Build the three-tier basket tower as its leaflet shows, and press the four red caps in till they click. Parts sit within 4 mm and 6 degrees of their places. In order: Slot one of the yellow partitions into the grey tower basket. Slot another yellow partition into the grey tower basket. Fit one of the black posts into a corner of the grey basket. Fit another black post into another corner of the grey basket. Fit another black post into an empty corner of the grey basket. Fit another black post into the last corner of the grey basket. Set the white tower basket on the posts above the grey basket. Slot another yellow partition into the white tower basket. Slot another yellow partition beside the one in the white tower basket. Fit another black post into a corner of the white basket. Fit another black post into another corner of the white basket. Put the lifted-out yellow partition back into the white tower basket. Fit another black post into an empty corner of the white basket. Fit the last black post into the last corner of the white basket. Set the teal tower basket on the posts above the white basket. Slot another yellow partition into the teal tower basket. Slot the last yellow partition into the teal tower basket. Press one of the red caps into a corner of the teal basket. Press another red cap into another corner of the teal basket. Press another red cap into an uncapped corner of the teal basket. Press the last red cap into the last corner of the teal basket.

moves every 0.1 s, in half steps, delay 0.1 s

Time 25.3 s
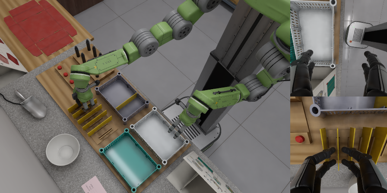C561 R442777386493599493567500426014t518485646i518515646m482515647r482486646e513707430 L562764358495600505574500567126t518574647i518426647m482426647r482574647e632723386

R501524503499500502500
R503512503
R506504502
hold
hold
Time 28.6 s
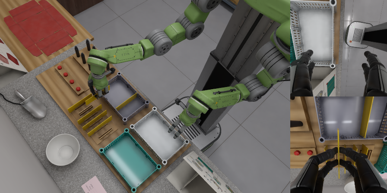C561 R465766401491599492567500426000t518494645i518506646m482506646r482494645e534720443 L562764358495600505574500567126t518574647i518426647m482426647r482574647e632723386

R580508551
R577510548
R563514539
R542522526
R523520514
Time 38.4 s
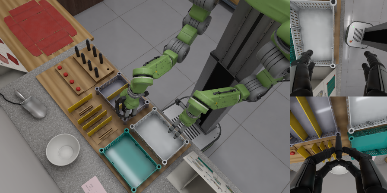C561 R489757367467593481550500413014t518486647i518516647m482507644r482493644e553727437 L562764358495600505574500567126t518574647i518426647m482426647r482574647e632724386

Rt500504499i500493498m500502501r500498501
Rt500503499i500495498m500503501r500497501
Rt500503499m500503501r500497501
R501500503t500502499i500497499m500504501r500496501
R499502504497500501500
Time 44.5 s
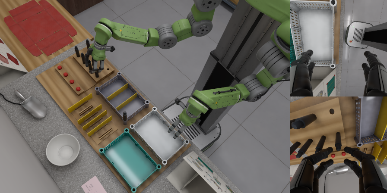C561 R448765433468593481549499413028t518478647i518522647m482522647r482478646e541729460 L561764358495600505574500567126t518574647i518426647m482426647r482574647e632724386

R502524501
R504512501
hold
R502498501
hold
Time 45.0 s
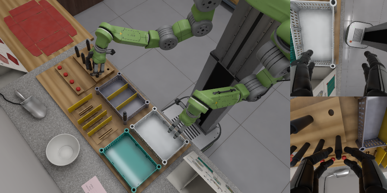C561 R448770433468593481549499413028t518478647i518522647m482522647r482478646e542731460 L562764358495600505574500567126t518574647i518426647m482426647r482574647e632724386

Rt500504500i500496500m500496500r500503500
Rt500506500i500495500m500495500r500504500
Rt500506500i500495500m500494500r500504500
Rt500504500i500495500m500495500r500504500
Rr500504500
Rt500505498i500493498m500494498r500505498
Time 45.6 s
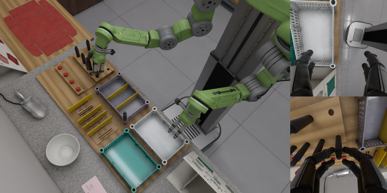C561 R448770433468593481549499413016t518484647i518517647m482515647r482483646e542731460 L561764358495600505574500567126t518574647i518426647m482426647r482574647e632724386

Rt500512495i500484493m500485493r500514494
Rt500516493i500479490m500481491r500518492
R502494501t500512495i500483493m500489495r500511496
R502474501m500495498r500505498
R503452497t500510496i500486495m500497499r500503499
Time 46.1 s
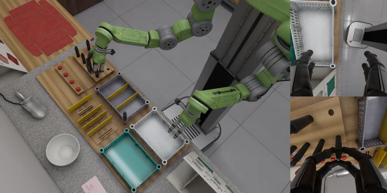C561 R448769433468593481549499413013t518486646i518515646m482505642r482493643e541730460 L561764358495600505574500567126t518574647i518426647m482426647r482574647e632724386

R505434485t500509497i500488496m500498500r500502500
R506428468t500508497i500489496m500499500r500501500
R508442442t500507497i500490496m500500501r500500501
R513468422t500506498i500492497m500501501r500498501
R512490418t500505499i500493498m500503501r500497501
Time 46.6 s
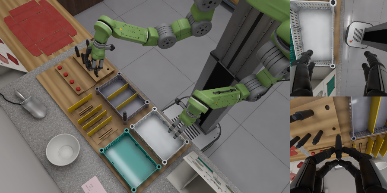C561 R449753424467593481549500413014t518486647i518516647m482506644r482491644e538725455 L562764358495600505574500567126t518574647i518426647m482426647r482574647e632724386

R511506428t500504499i500495498m500503501r500496501
R508518454t500504499i500496499m500504501r500496501
R506524481t500503499m500504501r500496501
R504514495i500497499
Rt500502499r500498501
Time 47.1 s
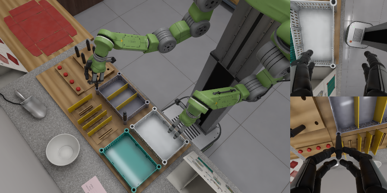C561 R451757410468593481549500413015t518485647i518516647m482511645r482486645e538726451 L561764358495600505574500567126t518574647i518426647m482426647r482574647e632724386

Ri500496498r500499500
Rt500504499i500494498m500499500r500501500
R502500501t500506498i500492498m500497499r500504499
R499504502499500502500t500507497i500490497m500494498r500506498
R499506502i500491497m500496498r500504498
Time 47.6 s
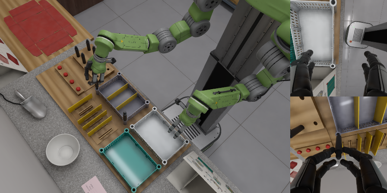C561 R450758410467592481549500413014t518486647i518516647m482509645r482488645e538726451 L561764358495600505574500567126t518574647i518426647m482426647r482574647e632724386

R502510501t500505498i500493498m500499500r500500499
R502512501t500504499i500494498m500503501r500497501
R502512501
R504512501
R504514501
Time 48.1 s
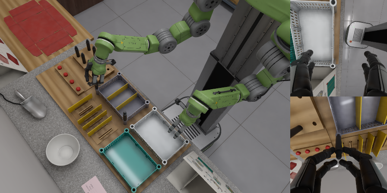C561 R450761410467592481549499413015t518485647i518516647m482509645r482488645e539728451 L562764358495600505574500567126t518574647i518426647m482426647r482574647e632724386

R502514501t500504498i500495498
R502512501r500499500
R502508501t500503499m500501501
Rt500505499i500493498m500499500r500501500
Rt500507497i500489496m500495498r500505498
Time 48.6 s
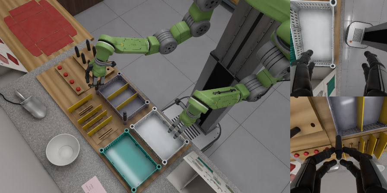C561 R450764410467592481549500413015t518485647i518516647m482510645r482487645e539729451 L562764358495600505574500567126t518574647i518426647m482426647r482574647e632724386

Rt500508497
Rt500506498i500491497m500497499r500503499
Rt500504498i500494498m500501500r500500501
Rt500501500i500498500r500499501
R502498501t500499500i500501500r500498500
Rt500499500i500501500m500502501r500497500
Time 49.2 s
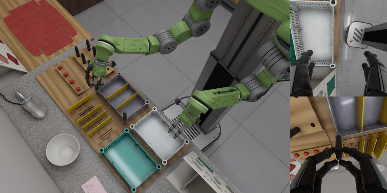C561 R450764410467592481549500413016t518485647i518517647m482507644r482490644e539729451 L562764358495600505574500567126t518574647i518426647m482426647r482574647e632724386

Rt500498500i500502500m500503501r500497500
Rt500498500i500503500m500504501r500496501
Rt500494500i500506500m500509501r500493501
Ri500504500m500510501r500493501
Ri500502500m500509501r500494501
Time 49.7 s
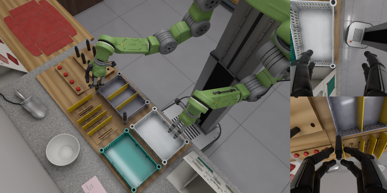C561 R450764410467592481549500413027t518479647i518522647m482515645r482483645e539729451 L561764358495600505574500567126t518574647i518426647m482426647r482574647e632724386

Rm500506501r500496501
R502496501
R502486501
R502464501
R503440503
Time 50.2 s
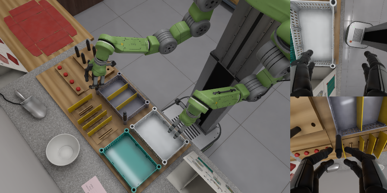C561 R450760410467592481549499413028t518478647i518522647m482521646r482479646e538727451 L561764358495600505574500567126t518574647i518426647m482426647r482574647e632724386

R502420507
R503422524
R504460558
R505500588
R505518601
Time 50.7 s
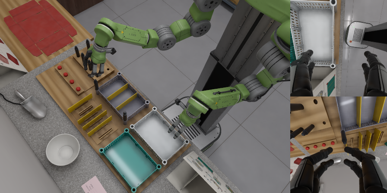C561 R451748422467592481549500413028t518478647i518522647m482521646r482479646e538724455 L562764358495600505574500567126t518574647i518426647m482426647r482574647e632724386

R507524603
R507526601
R506524599
R506522592503502499500
R504524579
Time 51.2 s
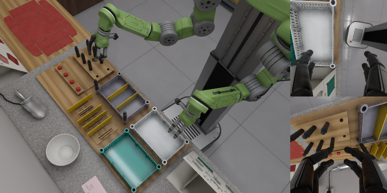C561 R452754449467592481549499413028t518478647i518522647m482521646r482479646e543727465 L561764358495600505574500567126t518574647i518426647m482426647r482574647e632724386

R504528554
R503524528
R503510509
hold
hold
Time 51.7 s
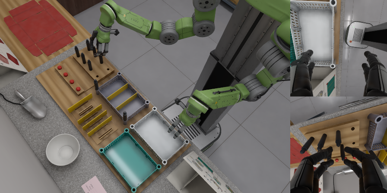C561 R452759457467593481549500413028t518478647i518522647m482521646r482479646e545729467 L561764358495600505574500567126t518574647i518426647m482426647r482574647e632724386

hold
hold
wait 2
R502514501
R502528501
R503532499
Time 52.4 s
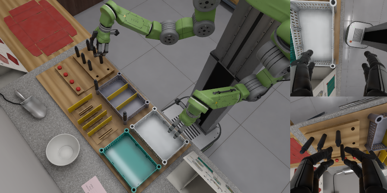C561 R452762457467593482549500413028t518478647i518522647m482521646r482479646e545730467 L561764358495600505574500567126t518574647i518426647m482426647r482574647e632724386

R503532499
R502530501
R504524501
R504512501
hold
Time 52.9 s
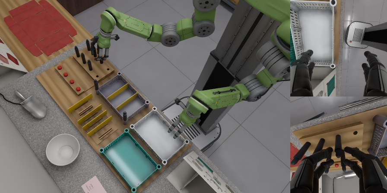C561 R452769457467593482549500413028t518478647i518522647m482521646r482479646e547733467 L561764358495600505574500567126t518574647i518426647m482426647r482574647e632724386

hold
Rt500503500i500497500m500498501r500502501
Rt500506500i500495500m500496501r500504501
Ri500495500m500495500
Rt500505500i500494500m500494500r500506500
Rt500504498i500495498m500494498r500506498
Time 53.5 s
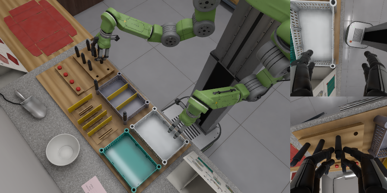C561 R452770457467593482549500413018t518483647i518518647m482517647r482482647e547733467 L561764358495600505574500567126t518574647i518426647m482426647r482574647e632724386

Rt500510496i500486494m500486494r500515494
R503494499t500515493i500478490m500480490r500520490
R503472499t500514494i500480491m500484492r500516492
R504444499i500481492m500490496r500510496
R514420490t500513495i500482493
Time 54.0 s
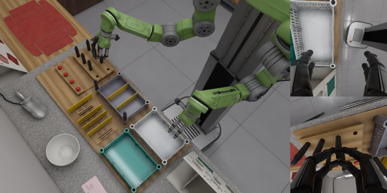C561 R452766457467593482549500413013t518486646i518515646m482506642r482494642e546731467 L561764358495600505574500567126t518574647i518426647m482426647r482574647e632724386

R528410473m500491497r500509497
R549428453t500512495i500483493m500492496r500508496
R570458434t500510496i500484494m500493497r500506497
R579484425501502498500t500509497i500486495m500496498r500504498
R580500421t500508497i500488496m500497499r500503499
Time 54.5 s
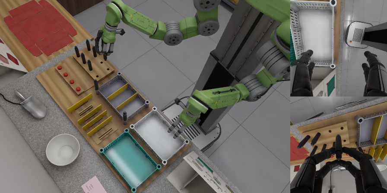C561 R464749445466592482548500412013t518486646i518515646m482506643r482494643e554728463 L561764358496600505574500567126t518574647i518426647m482426647r482574647e632724386

R582508421t500508497i500489496m500498499r500502499
R582510423498500499500t500507497i500490496m500499499r500501499
R580510423t500506498i500491497m500499500r500501500
R580510423m500500501r500501500
R582510421499500497500m500499500
